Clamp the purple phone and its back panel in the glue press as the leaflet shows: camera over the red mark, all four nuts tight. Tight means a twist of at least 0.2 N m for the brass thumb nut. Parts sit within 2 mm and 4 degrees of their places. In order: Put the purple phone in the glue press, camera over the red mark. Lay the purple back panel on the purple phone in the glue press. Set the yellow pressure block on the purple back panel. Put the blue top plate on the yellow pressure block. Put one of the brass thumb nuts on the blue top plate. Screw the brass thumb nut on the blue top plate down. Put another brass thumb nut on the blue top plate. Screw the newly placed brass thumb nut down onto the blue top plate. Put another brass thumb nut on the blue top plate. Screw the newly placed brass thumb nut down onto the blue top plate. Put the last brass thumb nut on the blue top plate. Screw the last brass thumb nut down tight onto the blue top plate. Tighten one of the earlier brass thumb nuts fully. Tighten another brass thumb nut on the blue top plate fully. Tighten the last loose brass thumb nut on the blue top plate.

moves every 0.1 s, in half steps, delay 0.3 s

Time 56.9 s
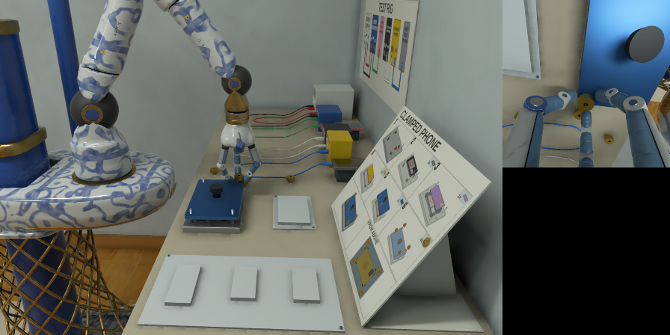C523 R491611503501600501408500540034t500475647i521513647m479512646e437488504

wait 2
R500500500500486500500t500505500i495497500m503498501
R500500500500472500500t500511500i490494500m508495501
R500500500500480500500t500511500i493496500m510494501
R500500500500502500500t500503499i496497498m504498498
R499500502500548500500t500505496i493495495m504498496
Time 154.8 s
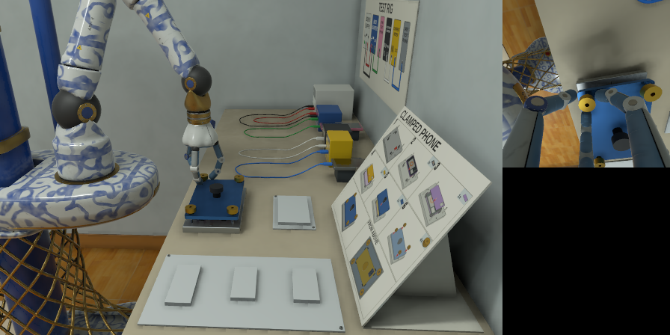C523 R467612504501600500587499450034t500475647i521512647m478513647e417486514

R500500500500390500500
R500500500500388500500
R500500500500386500500
R500500500500388500500
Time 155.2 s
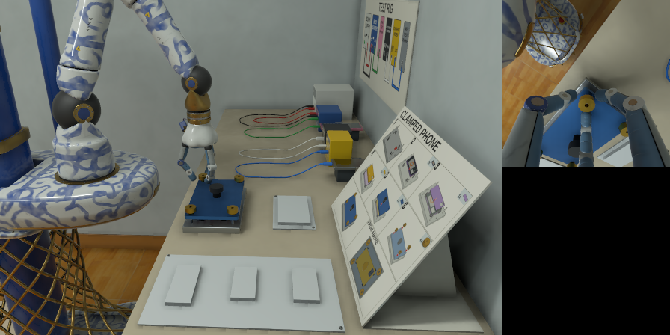C523 R467612504501600501595499532034t500475647i521512647m478513647e416486510

R501498498500390500500
R501498498500388500500
R500500500500388500500
R500500500500388497500e501500496
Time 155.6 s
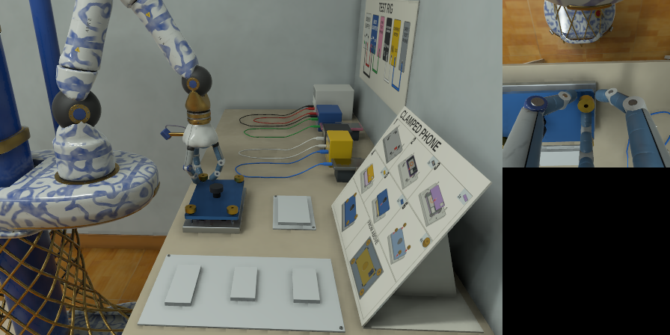C523 R467612504501600501537499593034t500475647i521512647m478513647e417486506

R500500500500388497500
R500500500500388500500t500504500i497498500m503498500
R500500500500388500500t500509500i492496500m508495500
R500500500500396500500t500503499i498499499m503498499
